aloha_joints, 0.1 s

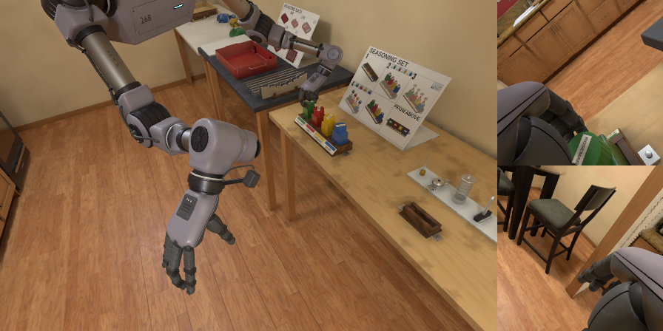R joints 31 5 74 -35 -96 85, 576 -420 323, 13 -4 -99, -2 -100 3, 96, tips 15 -12 123, 26 105 124, 5 106 125, -16 106 122, -40 102 103. L joints 4 38 65 65 -102 -139, 273 502 105, 1 -1 -100, 53 85 0, 36, tips 17 -19 124, 23 -72 126, 5 -69 126, -12 -43 56, -28 -40 51. Torso joints 779. Base. Camera 872 -585 809, -53 55 -64, 79 60 -13
[0.062, 0.664, 1.136, 1.132, -1.777, -2.425, 0.38, 0.017, -0.019, 0.124, 0.023, -0.072, 0.126, 0.005, -0.069, 0.126, -0.012, -0.043, 0.056, -0.028, -0.040, 0.051, 0.544, 0.080, 1.284, -0.612, -1.667, 1.489, 1.00, 0.015, -0.012, 0.123, 0.026, 0.105, 0.124, 0.005, 0.106, 0.125, -0.016, 0.106, 0.122, -0.040, 0.102, 0.103, 0.779, 0.000, 0.000, 0.000]

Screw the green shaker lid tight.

[0.059, 0.665, 1.146, 1.129, -1.782, -2.426, 0.40, 0.017, -0.018, 0.124, 0.023, -0.073, 0.126, 0.005, -0.070, 0.126, -0.012, -0.042, 0.056, -0.027, -0.040, 0.051, 0.543, 0.080, 1.285, -0.613, -1.667, 1.489, 1.00, 0.015, -0.012, 0.123, 0.026, 0.105, 0.124, 0.005, 0.106, 0.125, -0.016, 0.106, 0.122, -0.040, 0.102, 0.103, 0.779, 0.000, 0.000, 0.000]
